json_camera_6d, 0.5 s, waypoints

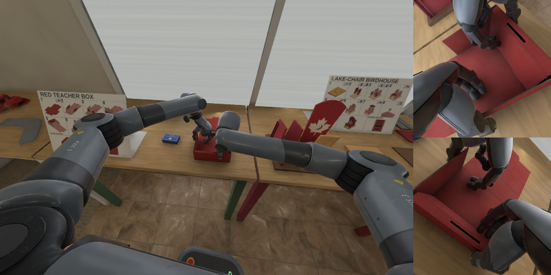R 64 81 656, -2 90 43, 7 -43 90, 33, tips 17 25 123, 26 73 124, 6 75 124, -13 40 64. L -34 10 743, -30 72 62, -95 -23 -19, 43, tips 17 -17 123, 26 -77 124, 6 -77 125, -13 -40 67. Base. Head 11 46. Camera 565, 0 -70 -72
{"right": {"position": [0.064, 0.081, 0.656], "rotation": [-0.997, -0.047, 0.053, 0.068, -0.431, 0.900], "gripper": 0.033, "thumb": [0.017, 0.025, 0.123], "index": [0.026, 0.073, 0.124], "middle": [0.006, 0.075, 0.124], "ring": [-0.013, 0.040, 0.064]}, "left": {"position": [-0.034, 0.010, 0.743], "rotation": [-0.001, 0.652, -0.758, -0.955, -0.226, -0.194], "gripper": 0.043, "thumb": [0.017, -0.017, 0.123], "index": [0.026, -0.077, 0.124], "middle": [0.006, -0.077, 0.125], "ring": [-0.013, -0.040, 0.067]}, "base": [0.000, 0.000, 0.000], "head": [0.200, 0.799]}

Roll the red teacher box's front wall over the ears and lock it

{"right": {"position": [0.064, 0.084, 0.654], "rotation": [-0.998, -0.038, 0.043, 0.055, -0.434, 0.899], "gripper": 0.016, "thumb": [0.018, 0.028, 0.122], "index": [0.026, 0.070, 0.124], "middle": [0.006, 0.071, 0.124], "ring": [-0.013, 0.040, 0.064]}, "left": {"position": [-0.035, 0.019, 0.751], "rotation": [0.001, 0.640, -0.768, -0.950, -0.238, -0.200], "gripper": 0.054, "thumb": [0.017, -0.017, 0.123], "index": [0.026, -0.077, 0.124], "middle": [0.006, -0.096, 0.128], "ring": [-0.013, -0.040, 0.066]}, "base": [0.000, 0.000, 0.000], "head": [0.201, 0.799]}
